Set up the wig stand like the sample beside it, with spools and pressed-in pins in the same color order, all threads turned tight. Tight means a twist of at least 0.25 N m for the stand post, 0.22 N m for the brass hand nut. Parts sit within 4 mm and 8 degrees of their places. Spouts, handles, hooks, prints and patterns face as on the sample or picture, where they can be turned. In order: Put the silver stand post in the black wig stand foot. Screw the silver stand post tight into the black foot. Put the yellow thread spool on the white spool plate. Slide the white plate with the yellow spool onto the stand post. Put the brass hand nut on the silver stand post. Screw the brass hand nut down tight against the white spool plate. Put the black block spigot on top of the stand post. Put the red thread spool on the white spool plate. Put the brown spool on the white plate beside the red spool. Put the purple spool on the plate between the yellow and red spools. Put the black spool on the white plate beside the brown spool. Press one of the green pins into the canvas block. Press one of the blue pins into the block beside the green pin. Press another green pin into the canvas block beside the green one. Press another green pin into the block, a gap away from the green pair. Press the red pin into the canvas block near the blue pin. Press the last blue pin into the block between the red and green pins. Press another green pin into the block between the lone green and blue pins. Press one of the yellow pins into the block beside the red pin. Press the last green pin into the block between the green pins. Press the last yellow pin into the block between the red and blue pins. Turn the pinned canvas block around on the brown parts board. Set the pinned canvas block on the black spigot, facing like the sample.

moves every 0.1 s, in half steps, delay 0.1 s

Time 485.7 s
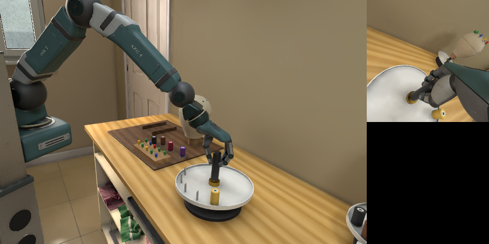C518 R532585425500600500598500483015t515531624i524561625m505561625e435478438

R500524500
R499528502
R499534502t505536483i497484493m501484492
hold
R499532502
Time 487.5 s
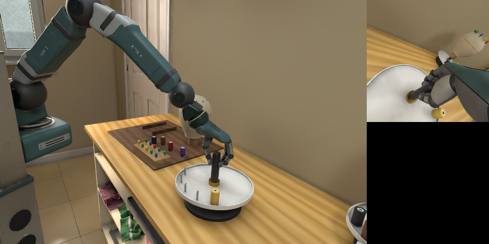C518 R532585425500600500598500483016t516530624i525561625m508562625e435478438

R501488503t500496500i500504500m501504500
R501472503t500491500i500511500m501511500
R501456504t500486499i500514500m500515499
R506438514500496500500t500489500i499511500m499511500
R511428531499494502500t500495500m498505500
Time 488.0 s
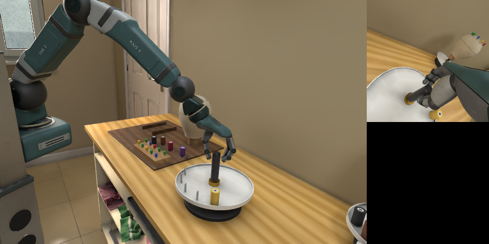C518 R532580425500600500599500483036t516521624i525572625m508573625e433476439

R518434558499488502500
R520450584500484500500
R509476601500482500500
R490498608500482500500
R473514607500482500500
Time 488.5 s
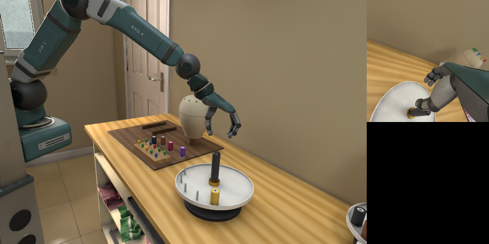C518 R536566441500600499600500494047t516516624i524577625m506578625e429472445

R464524604500482500500
R458530602500482500500
R454532601500482500500
R449534597500482500500
R446538594500482500500
